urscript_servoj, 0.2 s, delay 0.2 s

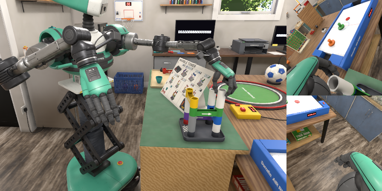R joints 77 63 -48 92 -110 91 -123, 560 -349 1074, -8 33 -94, 85 -47 -24, 96, tips 15 -12 123, 21 106 124, 4 106 125, -13 107 122, -28 104 102. L joints 93 19 -76 44 63 -63 26, 742 161 1004, 1 0 -100, -100 2 -1, 34, tips 14 -22 124, 26 -70 126, 7 -71 125, -10 -43 56, -22 -42 51. Torso joints 256. Base. Camera 976 -720 1338, -57 73 -38, 79 61 0
servoj([1.3486, 1.0968, -0.8336, 1.6024, -1.9213, 1.5831, -2.1481]) # right
rq_move(0) # right
set_thumb([0.015, -0.012, 0.123]) # right
set_index([0.021, 0.106, 0.124]) # right
set_middle([0.004, 0.106, 0.125]) # right
set_ring([-0.013, 0.107, 0.122]) # right
set_little([-0.028, 0.104, 0.102]) # right
servoj([1.6289, 0.3270, -1.3311, 0.7760, 1.0966, -1.0955, 0.4598]) # left
rq_move(165) # left
set_thumb([0.014, -0.022, 0.124]) # left
set_index([0.026, -0.070, 0.126]) # left
set_middle([0.007, -0.071, 0.125]) # left
set_ring([-0.010, -0.043, 0.056]) # left
set_little([-0.022, -0.042, 0.051]) # left
set_torso([0.256])
set_base([0.000, 0.000, 0.0000])

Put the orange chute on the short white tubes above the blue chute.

servoj([1.3489, 1.0956, -0.8344, 1.6053, -1.9229, 1.5844, -2.1449]) # right
servoj([1.6965, 0.4661, -1.3437, 0.9549, 1.1290, -1.1928, 0.5203]) # left
rq_move(101) # left
set_thumb([0.015, -0.010, 0.124]) # left
set_index([0.025, -0.083, 0.126]) # left
set_middle([0.007, -0.084, 0.125]) # left
set_ring([-0.010, -0.041, 0.063]) # left
set_little([-0.022, -0.040, 0.055]) # left
set_base([0.000, 0.000, 0.0001])
